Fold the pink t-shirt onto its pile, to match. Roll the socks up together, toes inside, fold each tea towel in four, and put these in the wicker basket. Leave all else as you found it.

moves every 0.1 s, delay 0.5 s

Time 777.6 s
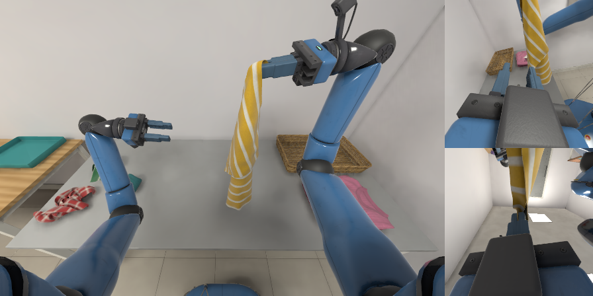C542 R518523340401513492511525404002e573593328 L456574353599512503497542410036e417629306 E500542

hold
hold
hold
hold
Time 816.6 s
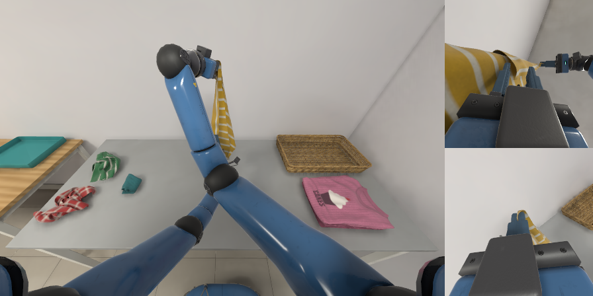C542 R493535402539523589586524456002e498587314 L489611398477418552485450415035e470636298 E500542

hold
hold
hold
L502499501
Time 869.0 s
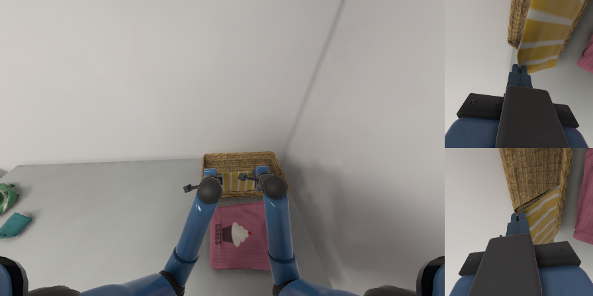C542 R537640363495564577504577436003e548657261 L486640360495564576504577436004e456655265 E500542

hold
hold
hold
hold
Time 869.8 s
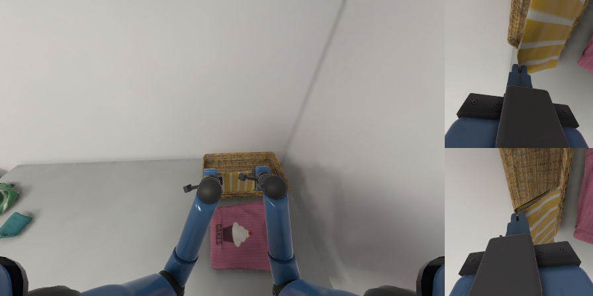C542 R537640363495564577504577436003e550657261 L486640360495564576504577436004e458655264 E500542

R499524500e500521497 L500524500e499521498
R500520500e500520499 L500520499e500521499
R500513499e499519504 L500514499e502519503
hold
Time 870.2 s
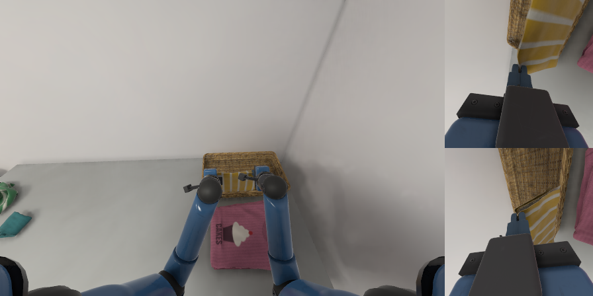C542 R537641364495564577504577436003e549658261 L486640360495564576504577436004e457657264 E500542

hold
R500500500
hold
hold
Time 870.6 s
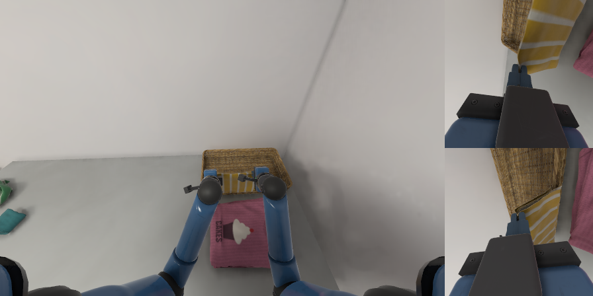C542 R537641363495564576504577436003e549658260 L486641360495564576504577436004e457657264 E500542

hold
hold
hold
hold
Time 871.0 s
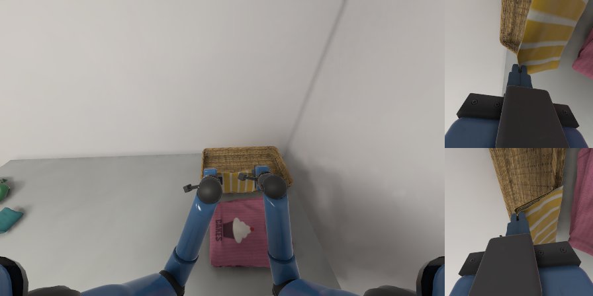C542 R537640363495564577504577436003e549657261 L486640360495564576504577436004e457655264 E500542

hold
hold
hold
hold
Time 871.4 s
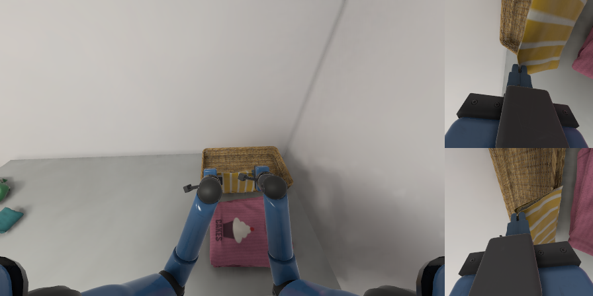C542 R537640363495564577504577436003e549657261 L486640360495564576504577436004e457655264 E500542

hold
hold
hold
hold
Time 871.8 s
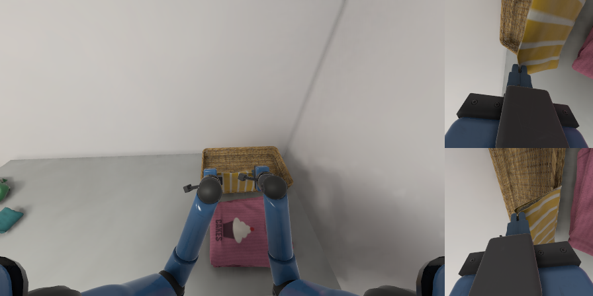C542 R537640363495564577504577436003e549657261 L486640360495564576504577436004e457655264 E500542

R501501503 L500501503
R502502506499500500500 L501502506499500500500
R502504509498500500500 L502504510498501500500
R502506512497501500500 L502507514497501500500
R502509515496501500500 L502510517497501500500
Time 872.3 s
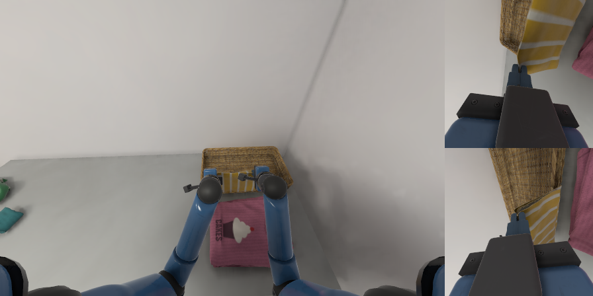C542 R537640363495564577504577436003e549657261 L486640360495564576504577436004e457655264 E500542

R502511517496500500500 L502511519496501500500
R501513518496500500500 L500513519496500500500
R500515518496501500500 L500515518496500500500
R499516517496501500500 L499517516496500500500
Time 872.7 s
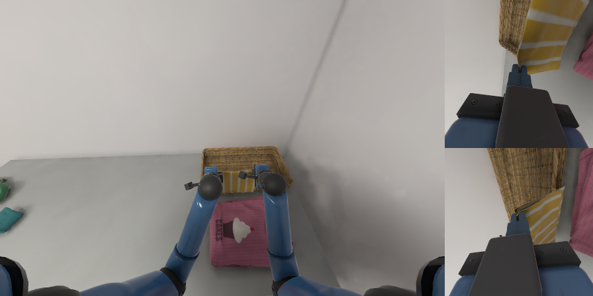C542 R538642367496566575504575434003e549656264 L487642364496567575504575434004e458655268 E500542

R499516516496500500500 L499517516496500499500
R499517515496500500500 L499517516496501499500
R499518515496500500500 L499517515496501500500
R499518515496500500500 L499518514496500500500
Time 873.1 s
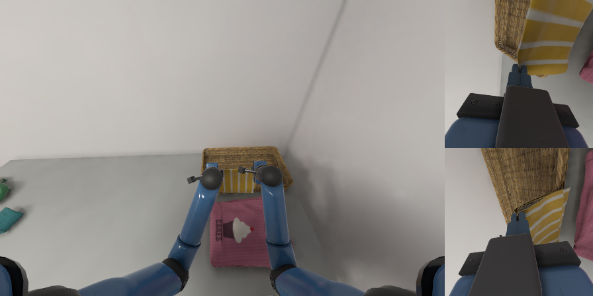C542 R539649376497572570503570428003e549655270 L487649374496571570504570429004e460653273 E500542

R500518515497500499500 L499518515497500500500
R500518515497500499500 L499518515497500500500
R499518515497500500500 L499518514497500500500
R499518514497500500500 L499518514497500500500
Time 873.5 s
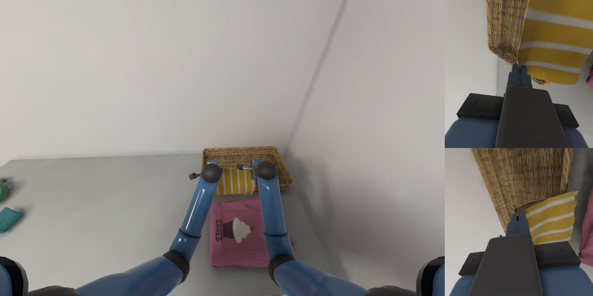C542 R538657383497576565503565424003e548653276 L487657381497576565504565424004e460651278 E500542

R499518514498500500500 L499518515498500500500
R499517515498500500500 L499518515498500500500
R499518515498500500500 L499517515498500500500
R499517516 L499517515
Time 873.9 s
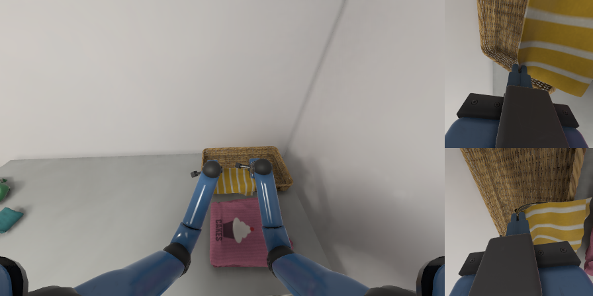C542 R538665390497579561504561421003e548651280 L486665387497579561504561421004e460649282 E500542

R499517515499500500500 L499518516499500499500
R499516515499500500500 L499517516
R499517516499500500500 L499516516499501500500
R499517517 L499516516
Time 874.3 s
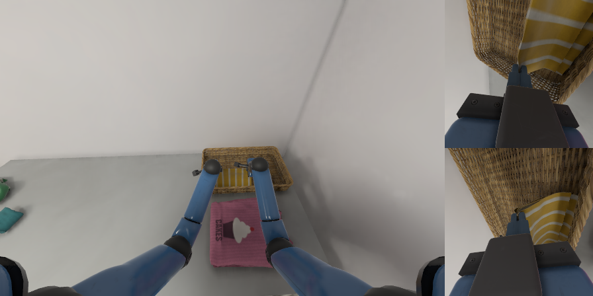C542 R538673396497581559504559419003e548648285 L486673393497581559504559419004e461646287 E500542

R500516517 L499516517
R500515518 L499515518
R499513519 L499513519
R499512520 L499512520
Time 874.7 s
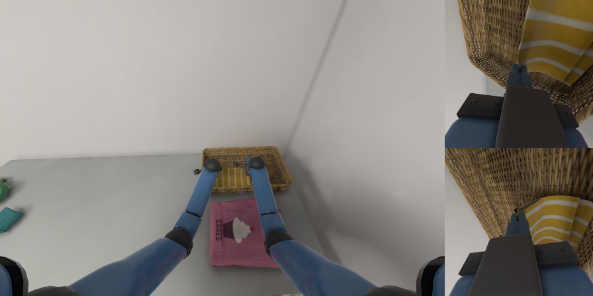C542 R537680403497582557504558418003e547645291 L486681401497582558504558418004e461643292 E500542

R499510520501500500500 L499510520501500500500
R499507518 L499507519
R499505515 L499505516501500500500
R499503511501500500500 L499503511
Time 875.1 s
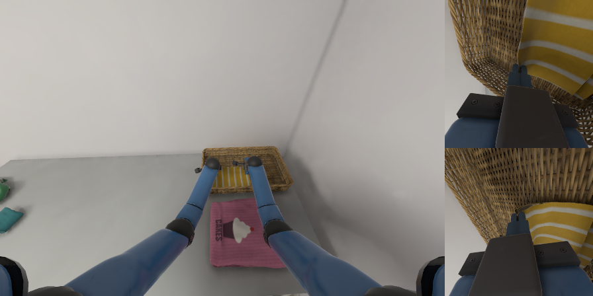C542 R537688412497582557504557418003e547640298 L485688410497582557504558418004e462638299 E500542

R500502508 L499502507
R500500504 L500500503
hold
hold
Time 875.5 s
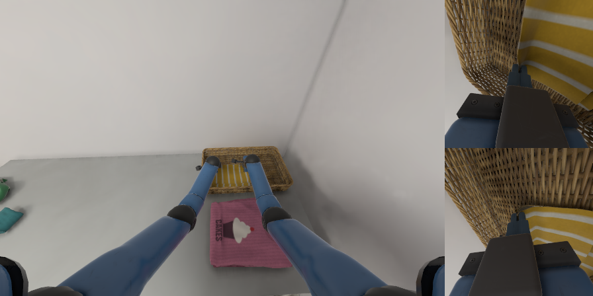C542 R536691419497581558504558419003e546633306 L485691417497581558504558419004e464630307 E500542

hold
L500500500
R500499499 L500499499
R500497497 L500497497
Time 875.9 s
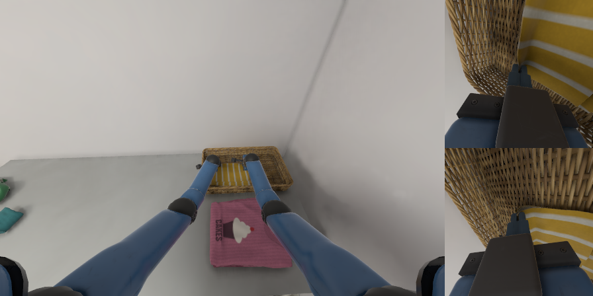C542 R536692422497581559504559419003e546630309 L485692419497581559504559419004e464627310 E500542

R500494493 L500494494
R500491490 L501491491
R500489487499500500500 L501489487
R501487485 L501486485499500500500
R501486484 L501485484
R501486484499500500500 L501486484
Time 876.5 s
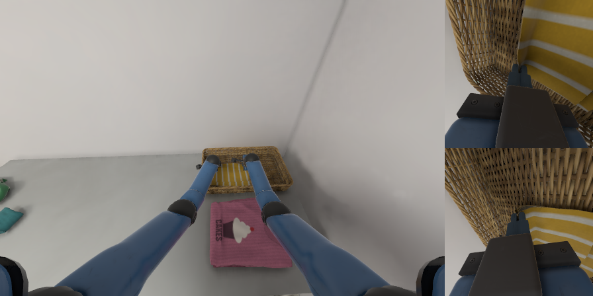C542 R536690420497581559504559419003e546632307 L485690417497581559504559419004e464629308 E500542

R500485483 L501486483
R500485483 L501486483
R501486484499500500500 L501486483499500501500
R501486484 L501486484
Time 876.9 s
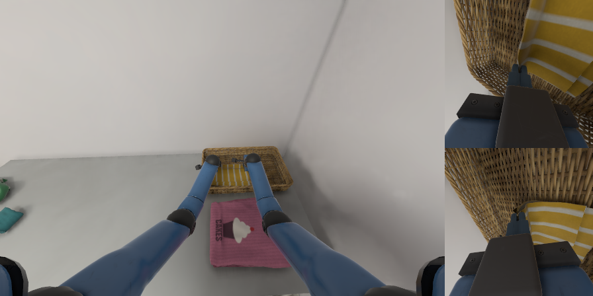C542 R537685414497581558504558419003e546638300 L485685412498581558504558419004e463636301 E500542

R501485484499500500500 L501485485498500500500
R501485484498500500500 L500485485
R501485484 L501485484
R501485484 L501486483499500500500
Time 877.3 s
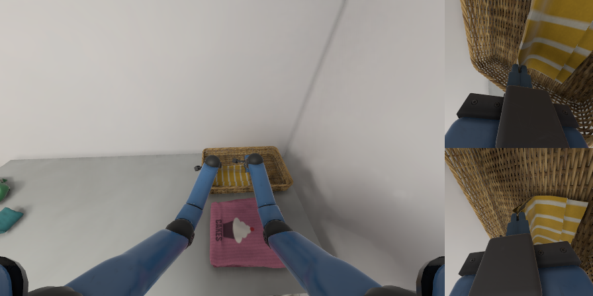C542 R537679407497582557504557418003e547643295 L486679404497582558504558418004e462641295 E500542

R501486483499500500500 L501486483498500500500
R501488482498500500500 L501487482
R501490481 L501489481499500500500
R501492480 L501492480499500500500
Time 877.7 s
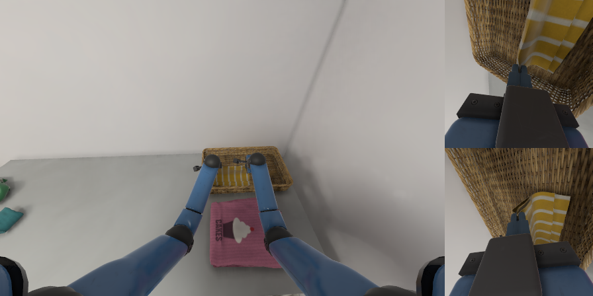C542 R537672400497583556504556417003e547645290 L486672397497583556504556418004e461644291 E500542

R501494479499500500500 L501494479
R501495479498500500500 L501495479499500500500
R501496480 L501496480498499500500
R501497482 L501497483
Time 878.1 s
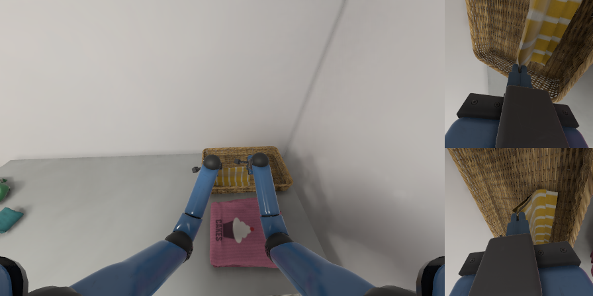C542 R538667392497584555504555416003e548648286 L486667389497583555504555417004e461646287 E500542

R501498486 L501499486
R500500491 L501500490
R500500495 L500500494
R500500498499500500500
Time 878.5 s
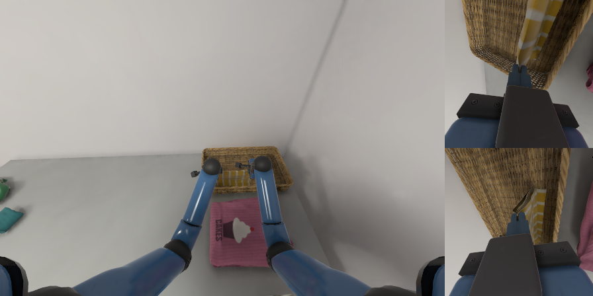C542 R538664382497584553504554416003e548651281 L487664379497584553505554416004e461649282 E500542

hold
R500500500
hold
hold
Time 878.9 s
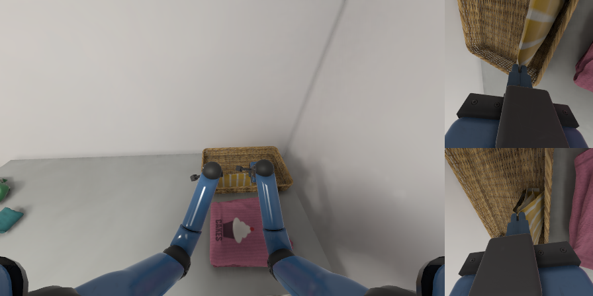C542 R538664378497585553504553415003e548652277 L487664376497585553505553416004e460650279 E500542

hold
hold
hold
hold
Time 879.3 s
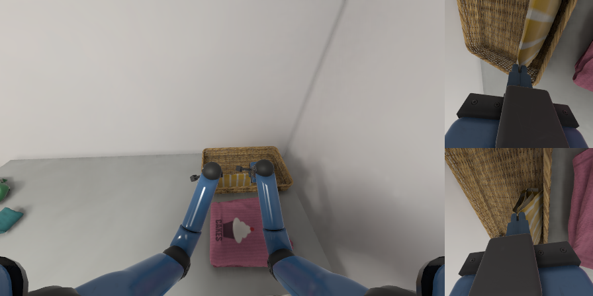C542 R538664378497585553504553415003e548652277 L487664376497585553505553415004e460650279 E500542

hold
hold
hold
hold
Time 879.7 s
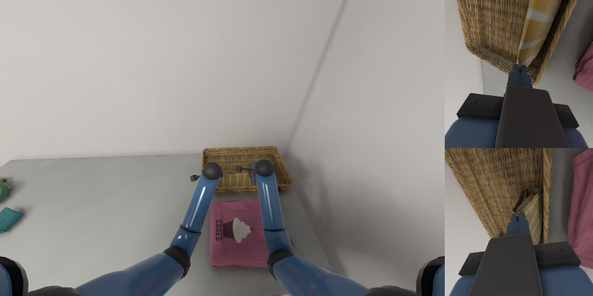C542 R538664378497585553504553415003e548652277 L487664376497585553505553415004e460650279 E500542

R500500502 L500500502
R500500505 L500500505
R500501508 L500501508500501500500
R499502511 L500502511
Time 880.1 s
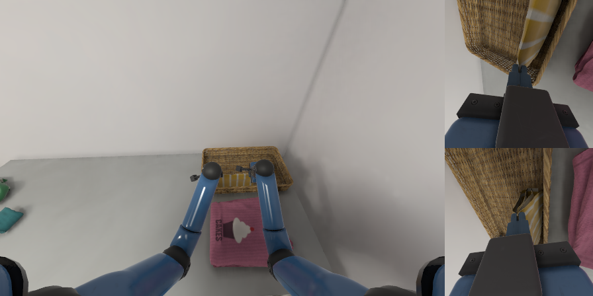C542 R538664378497585553504553415003e548652277 L487664376497585553505553416004e460650279 E500542

R499503514501500499500 L499504514
R499505515 L499505516
R499507515 L499507516
R499508515501501500500 L499508515
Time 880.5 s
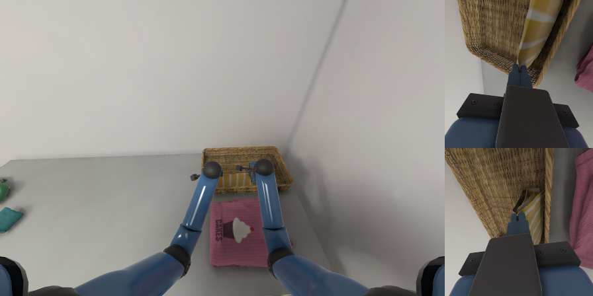C542 R538665381497585552504553415003e548651279 L487665378497585553504553415004e460650281 E500542

R500510514 L499510513
R499511513501500500500 L499511512501500500500
R499511512 L500511513
R499511512501500500500 L500511513
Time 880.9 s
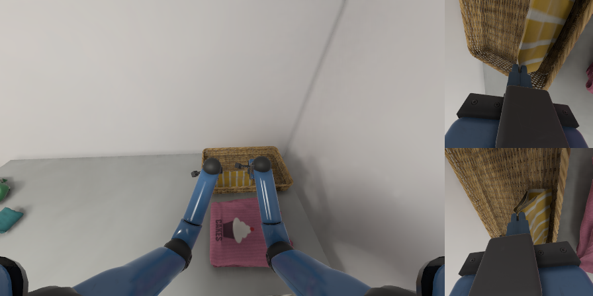C542 R538667387498585553505553415003e548650283 L487667384497585553504553415004e461647285 E500542

R500512512 L499512512501501500500
R500512512501500500500 L499513511
R499513511 L499513511501500500500
R499513511 L499513511
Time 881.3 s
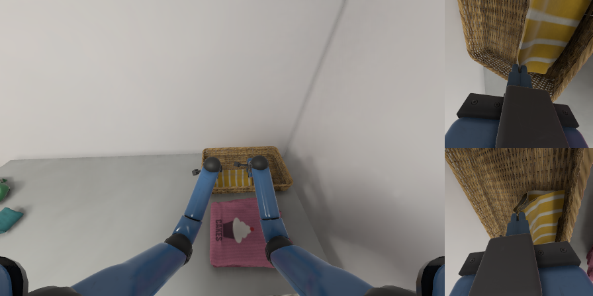C542 R537672394498584554504554416003e547648286 L487672391497584554504554416004e461646288 E500542

R500513511501500500500 L499513510
R500513511 L500513510501500500500
R499513511 L500512511
R499512511501500500500 L499512512
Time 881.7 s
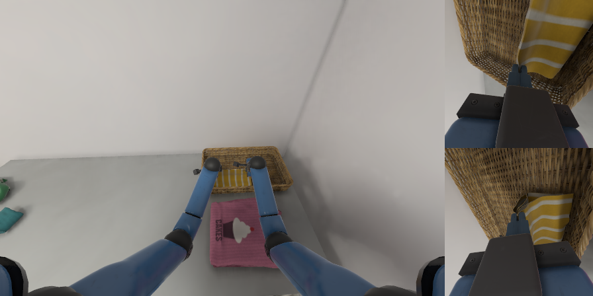C542 R537679399498584555504555416003e547647288 L486678397497584555504555416004e461644290 E500542

R499512512 L499512512501500500500
R500512512501500500500 L499511512
R500509511 L499510511501500500500
R500508509501500500500 L499508509
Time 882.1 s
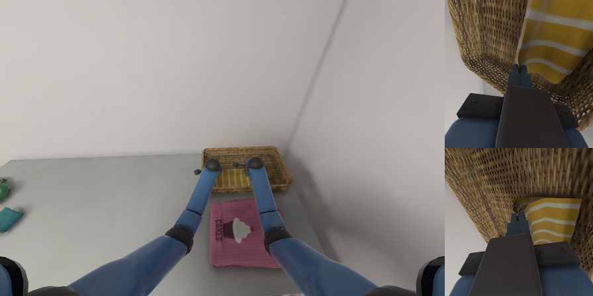C542 R537684404498583556504556417003e547645292 L486684402497583555504555417004e461642293 E500542

R500505507 L499505506
R500503504 L500503504
L500501502
R500500500
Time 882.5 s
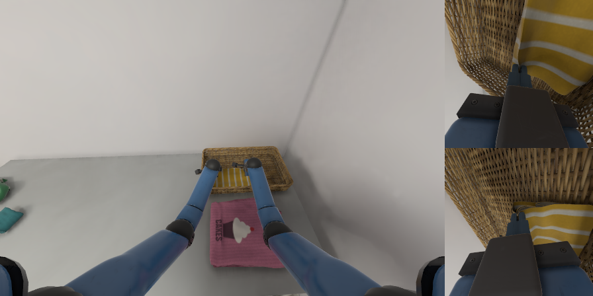C542 R537689408498583556504556418003e547642296 L486689406497583556504557418004e462639297 E500542

hold
hold
hold
R500500500 L500501501501500500500
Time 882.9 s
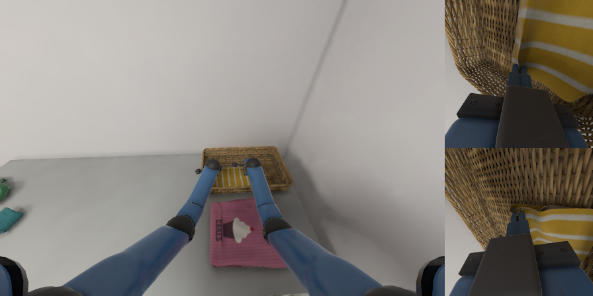C542 R537691411498582557504557418003e546640298 L486691408497582557504557418004e462638299 E500542

R500500501501500501500 L500501503
R500501502 L500501505
R500501502501500500500 L500501506501500501500
R499501502501500500500 L500501507
R499501502 L500501506501500500500
R500500502501500500500 L499501505
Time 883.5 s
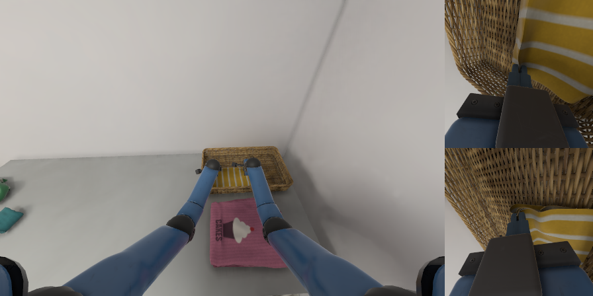C542 R537691411497582558504558418003e547640298 L486691409497582557504558418004e462638299 E500542

R500500501 L499501503
L500500502
hold
hold
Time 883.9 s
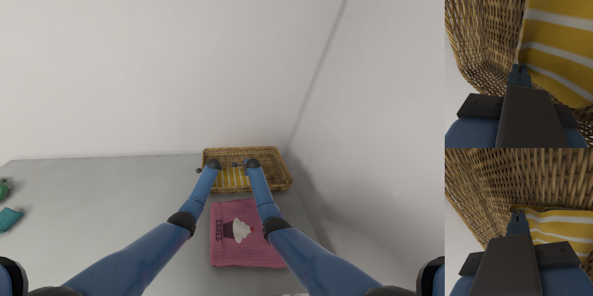C542 R537692412497581559504559419003e546640298 L485692412497581559504559419004e463635302 E500542

hold
hold
R500500500500499501500 L499499503
R500501501 L499499506501500500500
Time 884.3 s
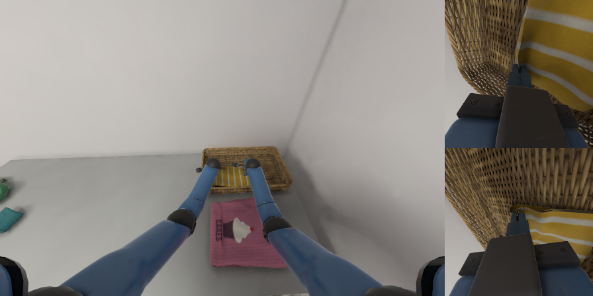C542 R537692412497581559504559419003e546640298 L485692413497581559504559419004e463634303 E500542

L499500505
hold
L500499500
hold
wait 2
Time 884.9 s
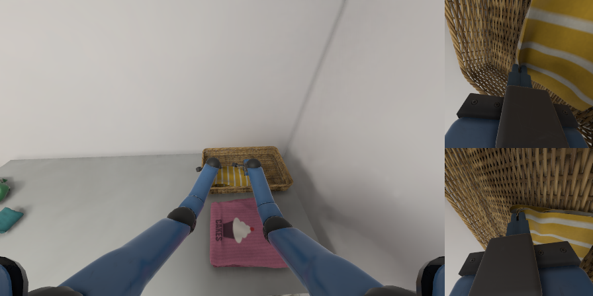C542 R537692413496581559504559419003e547640298 L485692415497580559504559420004e463633304 E500542

R501499500499500499519 L500500501499500500518
R501498500499501499500 L500499502
R500498501 L500498502
R499498502 L499498502
R500497504 L499497503
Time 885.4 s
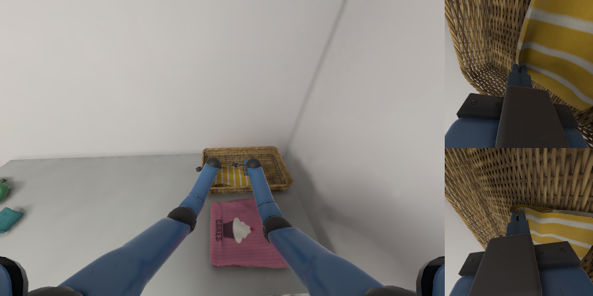C542 R537692413496581559504559419003e547640299 L485692415497580559504559420004e463633305 E500542

R500496505 L500496505
R500496507501500500500 L500496507501500499500
R499496508502500500500 L499496508502500500500
R499495509502500500500 L499496509502500500500
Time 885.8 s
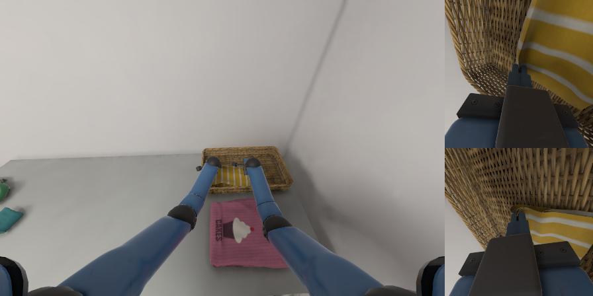C542 R537692413497581558504558419007e546639299 L485692416497581559504559419010e464631306 E500542

R499494509503500500500 L500494510502500500500
R500491509503500500500 L500491509502500500500
R500489506502500500500 L499489506502500500500
R500484504502500500500 L499484503503500500500
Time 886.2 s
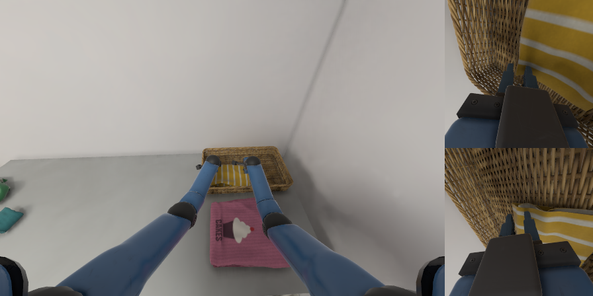C542 R537690416497581559504559420022e546637302 L485690418497580559504560420022e464629308 E500542

R500480500502500500500 L500480500
R500476496 L501476496501500500500
R500474492 L501473493
R500472489 L501472488
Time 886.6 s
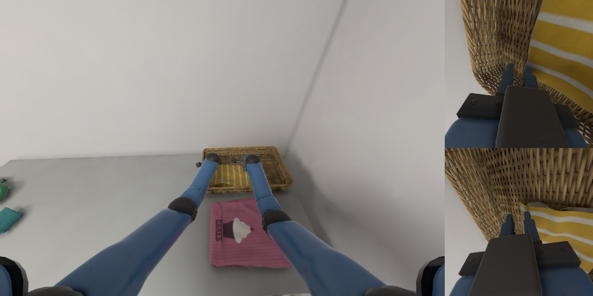C542 R536687420497578562504562422022e546635304 L485687422497579562504562421022e464626310 E500542

R501471485 L501472485
R501472482 L501473482
R501475481 L501475481
R501480482 L501480482
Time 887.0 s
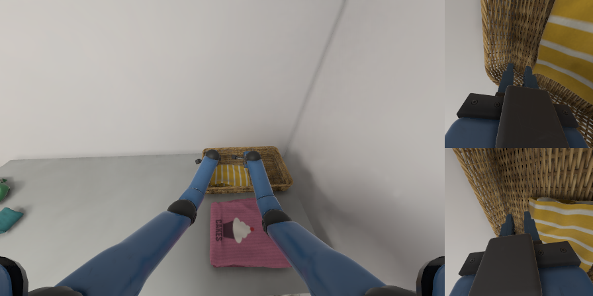C542 R536678419497577564504564423022e546637302 L485678422497577564504564423022e463630307 E500542

R501485484 L501485484
R501491488 L501490488
R500495493 L500494492
R500498497
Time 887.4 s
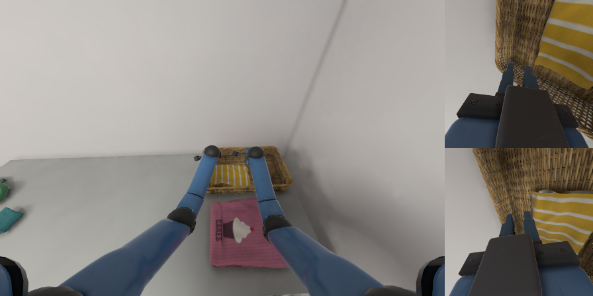C542 R537666412497577564504564423022e547641297 L485666415497577564504564423022e463636302 E500542

R500499499
L500500500
hold
hold
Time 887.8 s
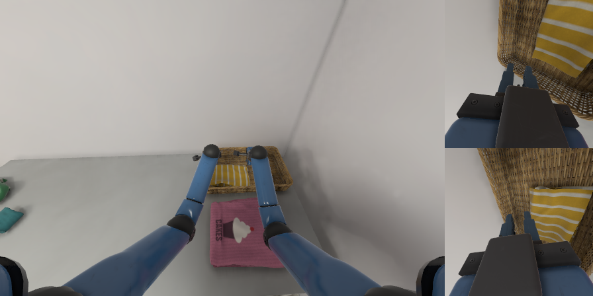C542 R537660406497577564504564423022e547643294 L486660409497577564504564423022e463638298 E500542

B500502500
B500505500
B499508500
B499512500
B499516501
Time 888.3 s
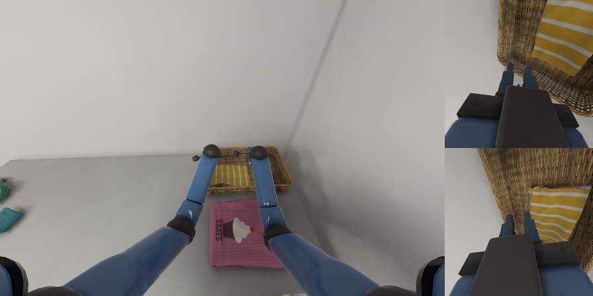C542 R537660405497577564504564423022e547643294 L486660408497577564504564423022e463638298 E500542

B499520501
B499523501
B499526500
B498529501
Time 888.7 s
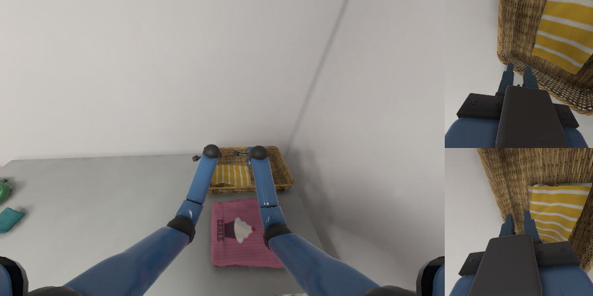C542 R537660406497577564504564423022e547643294 L485660408497577564504564423022e463638298 E500542

B498533501
B498536501
B497539501
B497541501
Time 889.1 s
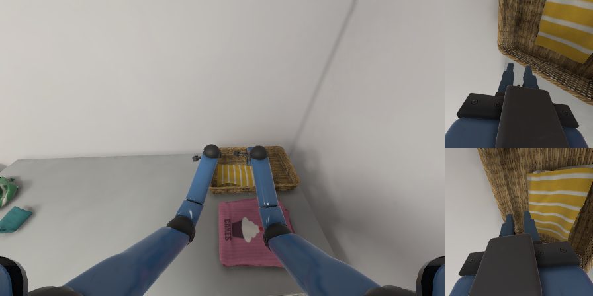C542 R537660405497577564504564423022e548643294 L485660408497577564504564423022e464638298 E500542

B497544501
B497547501
B497550502
B497552502
